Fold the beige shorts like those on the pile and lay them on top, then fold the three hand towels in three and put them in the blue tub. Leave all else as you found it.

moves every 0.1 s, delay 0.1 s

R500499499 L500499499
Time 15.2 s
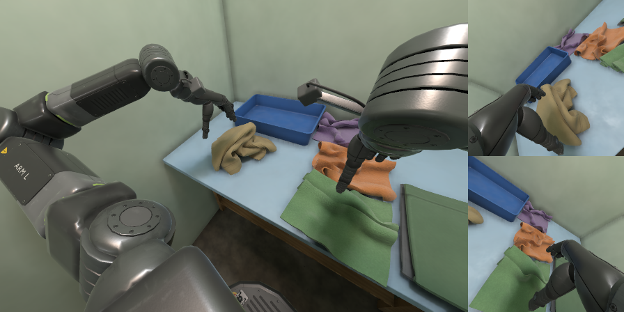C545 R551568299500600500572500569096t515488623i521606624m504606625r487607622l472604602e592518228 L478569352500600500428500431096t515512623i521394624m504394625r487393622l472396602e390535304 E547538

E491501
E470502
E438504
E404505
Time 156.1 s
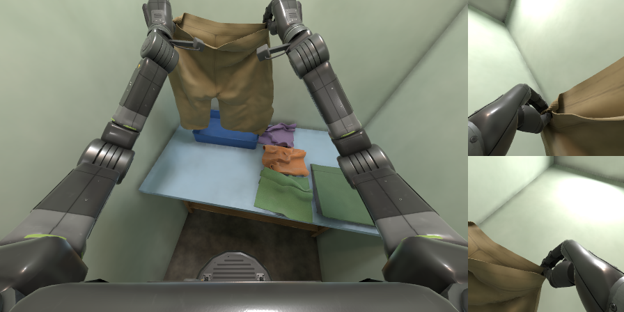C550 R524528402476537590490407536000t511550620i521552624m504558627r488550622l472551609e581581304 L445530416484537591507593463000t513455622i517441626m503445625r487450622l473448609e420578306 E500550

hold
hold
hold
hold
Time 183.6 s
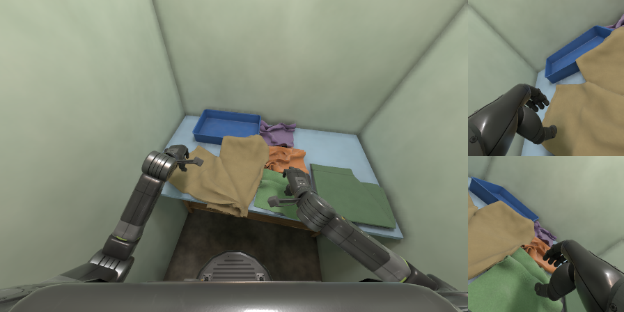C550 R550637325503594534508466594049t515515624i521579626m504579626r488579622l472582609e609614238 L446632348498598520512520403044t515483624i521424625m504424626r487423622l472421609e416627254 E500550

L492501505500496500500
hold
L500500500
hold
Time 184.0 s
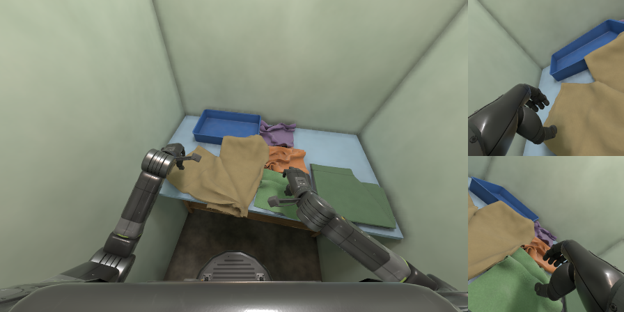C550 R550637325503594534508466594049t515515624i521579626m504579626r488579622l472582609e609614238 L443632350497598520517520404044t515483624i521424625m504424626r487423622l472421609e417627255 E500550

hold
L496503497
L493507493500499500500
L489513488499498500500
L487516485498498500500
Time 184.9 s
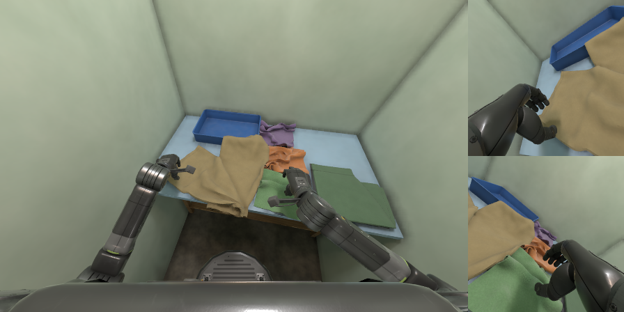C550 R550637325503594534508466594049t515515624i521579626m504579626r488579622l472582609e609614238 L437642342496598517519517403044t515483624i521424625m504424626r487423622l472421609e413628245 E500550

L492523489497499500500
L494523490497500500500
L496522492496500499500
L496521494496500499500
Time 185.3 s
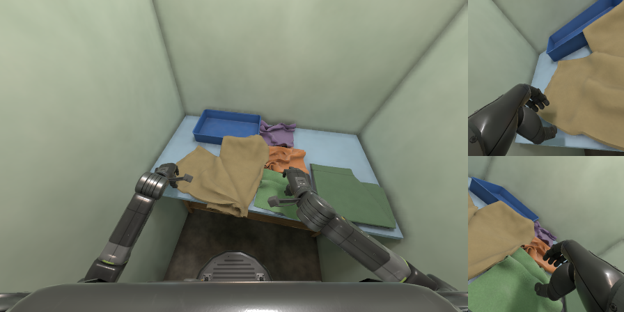C550 R550637325503594534508466594049t515515624i521579626m504579626r488579622l472582609e609614238 L434651337497599513520513403044t515483624i521424625m504424626r487423622l472421609e412628238 E500550

L498516496
L499511498498500500500
L500506499
hold
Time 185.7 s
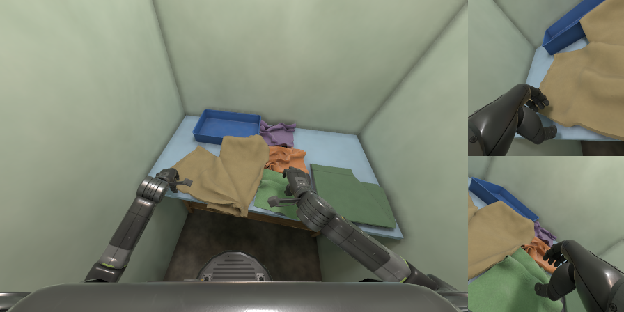C550 R550637325503594534508466594049t515515624i521579626m504579626r488579622l472582609e609614238 L433657336498600509520509403044t515483624i521424625m504424626r487423622l472421609e412628235 E500550

hold
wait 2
L500502500e497498500
L500505500
L499506501
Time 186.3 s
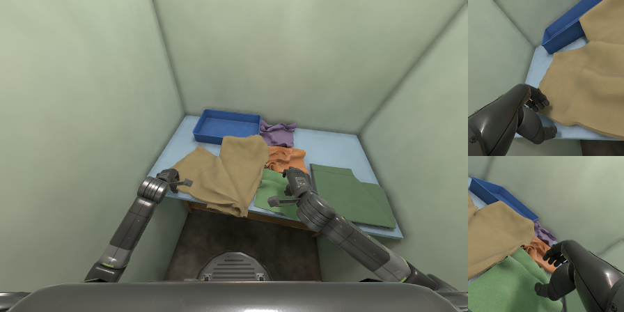C550 R550637325503594534508466594049t515515624i521579626m504579626r488579622l472582609e609614238 L433658335497600509520509403044t515483624i521424625m504424626r487423622l472421609e411628235 E500550

L500506501
L500505501
L500506500
L500506500
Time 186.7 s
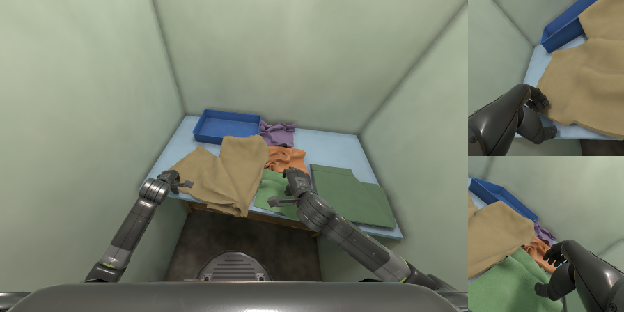C550 R550637325503594534508466594049t515515624i521579626m504579626r488579622l472582609e609614238 L433660336498600509520509403044t515483624i521424625m504424626r487423622l472421609e411628235 E500550

L500506500
L500506501
L500506501
L500506501500500499500
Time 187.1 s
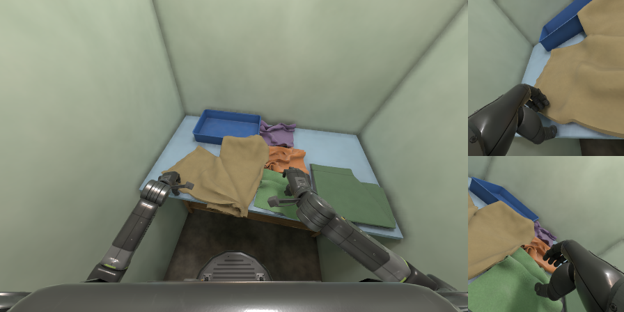C550 R550637325503594534508466594049t515515624i521579626m504579626r488579622l472582609e609614238 L433663336498600509520509403044t515483624i521424625m504424626r487423622l472421609e412628234 E500550

L500506500
L499500500
hold
L499499501500500501500
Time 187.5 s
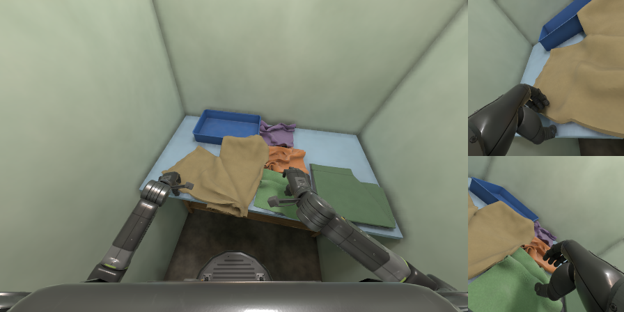C550 R550637326503594534508466594049t515515624i521579626m504579626r488579622l472582609e609614238 L433663336499600508520509402043t515482624i521424625m504424626r487423622l472421609e412628235 E500550

L500500501
hold
hold
hold
Lt500499500m500501500r500504500l500504500
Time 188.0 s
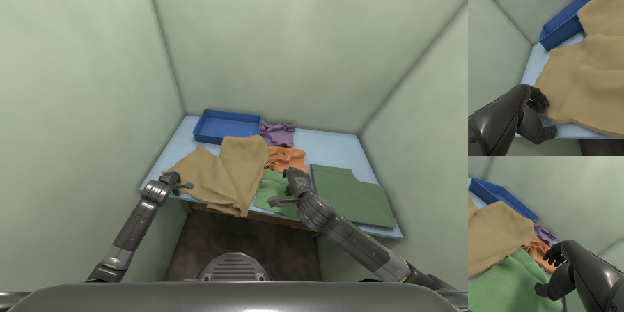C550 R550637325503594534508466594049t515515624i521579626m504579626r488579622l472582609e609614238 L433663336498600509520509402044t515483624i521424625m504424626r487423622l472421609e412628234 E500550

L499501501t501494500i500502500m500502500r500506500l500506500
L499502501t501488498i500506499m500503499
Lt501482497i500509499m500505499
L500502500t501480495i500510498m500506498r500503500l500503500
L500501500t501485496i500509499m500506499r500503500l500503500
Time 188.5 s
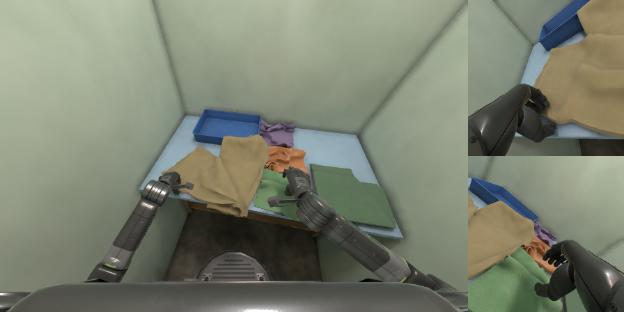C550 R550637325503594534508466594049t515515624i521579626m504579626r488579622l472582609e609614238 L433664336498600509520509402030t516473623i521429624m504427625r487429622l472427609e412628234 E500550

L500501500t502483494i499511497m500508498r500505500l500505500
L500502501t501490497i500508498m500507499r500505500l500505500
L500503501t500497500i500504500m500505500r500505500l500505500
L500503501t499505503i500500501m500502501r500504500l500504500
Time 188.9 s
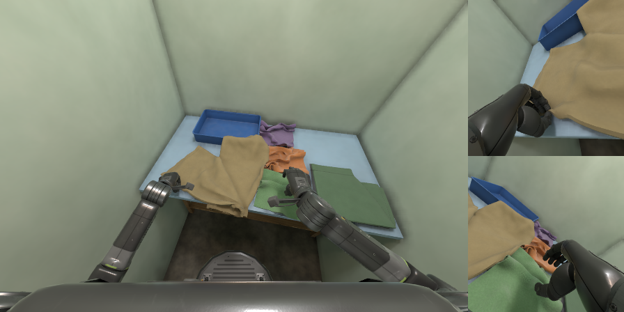C550 R550637325503594534508466594049t515515624i521579626m504579626r488579622l472582609e609614238 L433664336498600509520509403002t517454618i520440622m504436623r487434622l472432609e412628234 E500550

Lt499507503i500499501r500504500l500504500
Lt499508503i500498501m500500501r500504500l500503500
Lr500502500
L500503500499500499500t499506502i500496502m500499501r500499500l500499500
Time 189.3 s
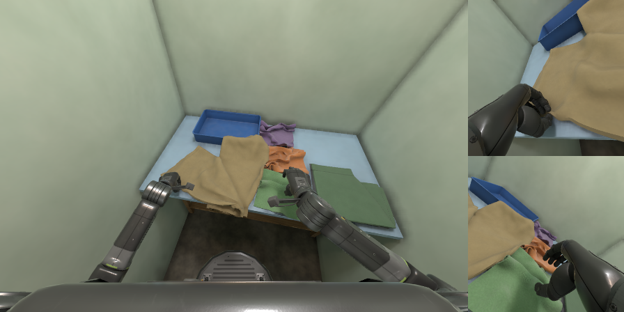C550 R550637326503594534508466594049t515515624i521579626m504579626r488579622l472582609e609614238 L433664336498600509520510403006t516460621i521441623m504437624r487439622l472437609e412628234 E500550

Lt499509503i500495502m500497501
Lt500503502i500497501m500499501r500501500l500501500
Lt500496499i500501500m500501500
L499504499t501492498i500504499m500503500
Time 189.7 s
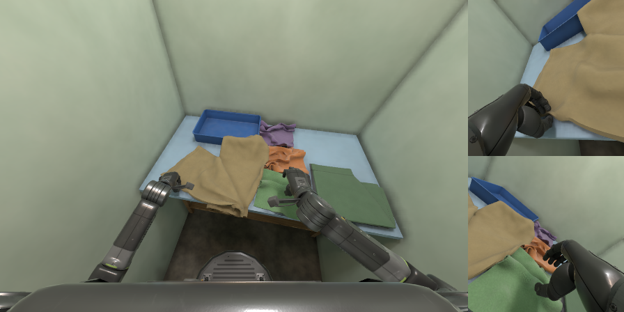C550 R550637326503594534508466594049t515515624i521579626m504579626r488579622l472582609e609614238 L433664336498600509520509403011t516463622i521438624m504436624r487438622l472436609e412628234 E500550

L499503500t501487496i500507498m500505499
Lt502484493i500509497m500506498r500501500l500501500
Lt502481491i500511496m500507498r500501500l500502500
Lt502481490i499512496m500507498r500502500
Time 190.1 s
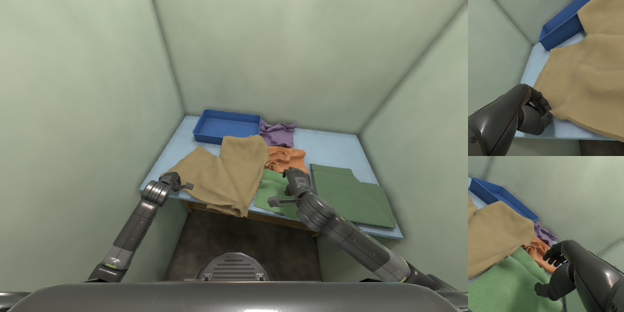C550 R550637325503594534508466594049t515515624i521579626m504579626r488579622l472582609e609614238 L433664336498600509520509403000t516455621i521441624m504440624r487441622l472438609e412628234 E500550

L500503499t502481490
Lt502480490i499514495m500506498r500502500l500502500
hold
hold
Lt503479489i500515495m501506498r500501500l500501500
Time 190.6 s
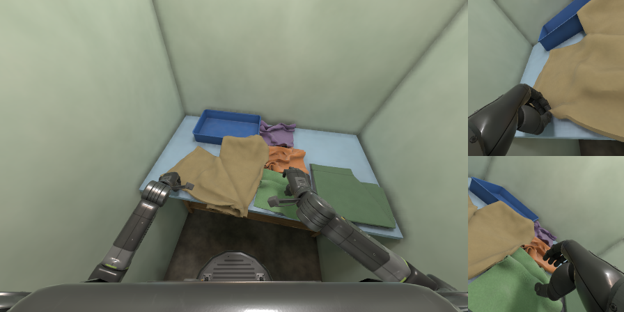C550 R550637326503594534508466594049t515515624i521579626m504579626r488579622l472582609e609614238 L433664336498600509520509403000t516454620i520441624m504442623r487443622l472441609e412628234 E500550

Lr500501500l500501500
hold
Li499516494m500507498r500502500l500501500
Ll500501500
Lt502478489
Li498516494l500501500
L500503500
L502495500501500500500m501507497r500501500l500501500
L504484501503500501500t503477488i499517494
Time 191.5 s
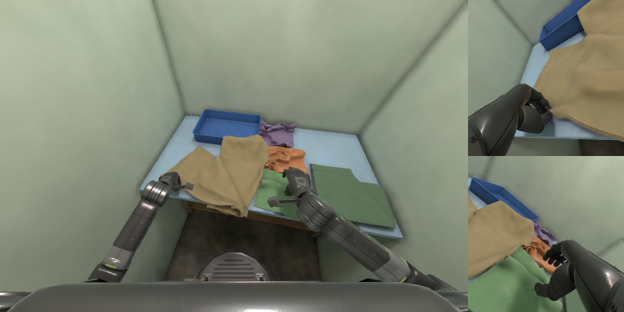C550 R550637326503594534508466594049t515515624i521579626m504579626r488579622l472582609e609614238 L433664336498600509520509403000t516454621i521441625m504444624r487446622l472444609e412628234 E500550

L509469504506501502500l500501500
L513459505507502502500i499518493
L518455507508504502500m500507497r500501500l500501500
L520456508508505501500
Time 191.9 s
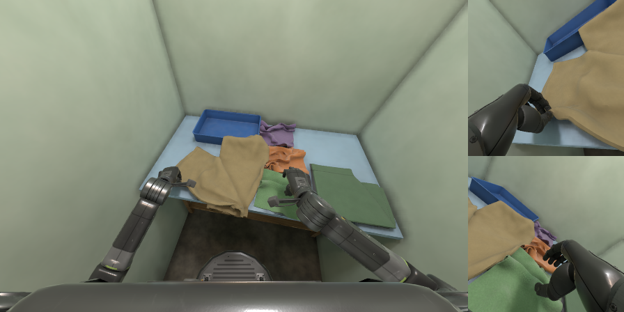C550 R550637325503594534508466594049t515515624i521579626m504579626r488579622l472582609e609614238 L437652337496598517518518403000t516454621i520441625m505444624r487447622l472445609e413629235 E500550

L523458509508506501500i500519493
L524460509508507501500
L528463511508509501500
L531464512508511500500t503476487m500507497l500501500
